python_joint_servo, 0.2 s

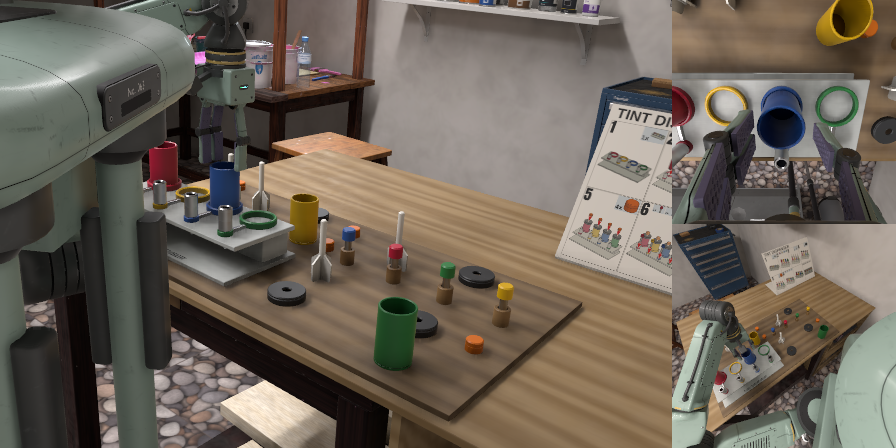R joints -43 112 58 111 -123 -109 -46, 571 -127 169, 0 0 -100, -57 -82 0, 59. Torso joints 597. Base. Camera -534 -393 498, 93 6 -36, 9 -99 6
arm.servo_j([-0.742, 1.952, 1.019, 1.942, -2.154, -1.894, -0.802])
arm.gripper.move(0.059)
torso.move(0.597)
base.move(0.000, 0.000, 0.000)

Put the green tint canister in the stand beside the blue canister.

arm.servo_j([-0.699, 1.999, 0.991, 1.935, -2.209, -1.894, -0.868])
